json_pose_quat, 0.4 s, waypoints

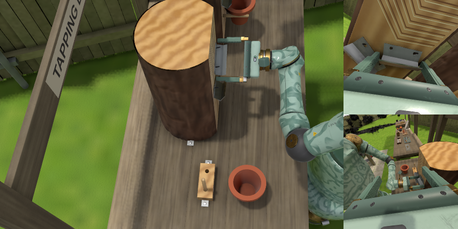R 464 -96 532, -17 91 -37, 98 20 5, 110. L 542 54 271, 99 17 -1, 16 -89 42, 110. Base. Camera 320 789 1384, 25 -41 -88, -95 -28 -14
{"right": {"position": [0.464, -0.096, 0.532], "rotation": [0.422, -0.512, -0.651, -0.368], "gripper": 0.110}, "left": {"position": [0.542, 0.054, 0.271], "rotation": [0.093, 0.676, 0.213, 0.699], "gripper": 0.110}, "base": [0.000, 0.000, 0.000]}

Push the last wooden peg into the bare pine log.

{"left": {"position": [0.494, 0.049, 0.272], "rotation": [0.117, 0.673, 0.250, 0.686]}}
